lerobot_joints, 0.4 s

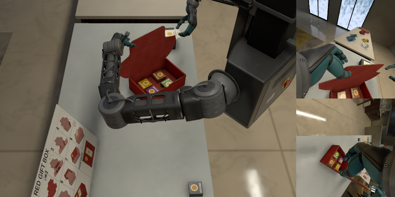R joints 56 50 -55 81 109 -90 -154, 552 -241 254, 40 54 -74, -91 32 -26, 36, tips 15 21 125, 21 71 125, 4 72 125, -12 72 122. L joints 69 45 -78 92 88 -31 49, 623 58 316, -12 -76 -64, -99 12 4, 34, tips 15 -22 124, 21 -71 125, 4 -72 125, -12 -72 122. Torso joints 450. Base. Camera -315 910 1416, 44 -46 -77, -72 -70 1
{"right_j1.pos": 55.5, "right_j2.pos": 50.2, "right_j3.pos": -55.4, "right_j4.pos": 80.8, "right_j5.pos": 109.4, "right_j6.pos": -90.2, "right_j7.pos": -154.3, "right_grip.pos": 37, "right_thumb_x.pos": 14.9, "right_thumb_y.pos": 20.6, "right_thumb_z.pos": 124.6, "right_index_x.pos": 20.6, "right_index_y.pos": 71.2, "right_index_z.pos": 125.2, "right_middle_x.pos": 4.0, "right_middle_y.pos": 71.8, "right_middle_z.pos": 125.5, "right_ring_x.pos": -12.1, "right_ring_y.pos": 72.3, "right_ring_z.pos": 121.7, "left_j1.pos": 69.0, "left_j2.pos": 45.1, "left_j3.pos": -78.2, "left_j4.pos": 91.8, "left_j5.pos": 88.4, "left_j6.pos": -30.5, "left_j7.pos": 49.3, "left_grip.pos": 35, "left_thumb_x.pos": 14.7, "left_thumb_y.pos": -22.5, "left_thumb_z.pos": 124.0, "left_index_x.pos": 20.9, "left_index_y.pos": -70.6, "left_index_z.pos": 125.5, "left_middle_x.pos": 3.9, "left_middle_y.pos": -71.5, "left_middle_z.pos": 125.2, "left_ring_x.pos": -12.1, "left_ring_y.pos": -71.7, "left_ring_z.pos": 121.7, "t1.pos": 449.9, "forward.pos": 0.0, "left.pos": 0.0, "turn_left.pos": 0.0}

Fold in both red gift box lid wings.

{"right_j1.pos": 57.2, "right_j2.pos": 46.9, "right_j3.pos": -56.2, "right_j4.pos": 75.0, "right_j5.pos": 108.1, "right_j6.pos": -90.5, "right_j7.pos": -156.5, "right_grip.pos": 34, "right_thumb_x.pos": 15.0, "right_thumb_y.pos": 23.3, "right_thumb_z.pos": 124.9, "right_index_x.pos": 20.6, "right_index_y.pos": 70.6, "right_index_z.pos": 125.1, "right_middle_x.pos": 3.9, "right_middle_y.pos": 70.2, "right_middle_z.pos": 124.5, "right_ring_x.pos": -12.2, "right_ring_y.pos": 72.0, "right_ring_z.pos": 121.7, "left_j1.pos": 68.5, "left_j2.pos": 42.9, "left_j3.pos": -79.9, "left_j4.pos": 91.3, "left_j5.pos": 84.7, "left_j6.pos": -28.6, "left_j7.pos": 52.6, "left_grip.pos": 35, "left_thumb_x.pos": 14.7, "left_thumb_y.pos": -22.6, "left_thumb_z.pos": 124.0, "left_index_x.pos": 20.9, "left_index_y.pos": -71.1, "left_index_z.pos": 125.5, "left_middle_x.pos": 3.9, "left_middle_y.pos": -71.6, "left_middle_z.pos": 125.1, "left_ring_x.pos": -12.2, "left_ring_y.pos": -71.7, "left_ring_z.pos": 121.7, "t1.pos": 450.0, "forward.pos": 0.0, "left.pos": -0.1, "turn_left.pos": 0.0}
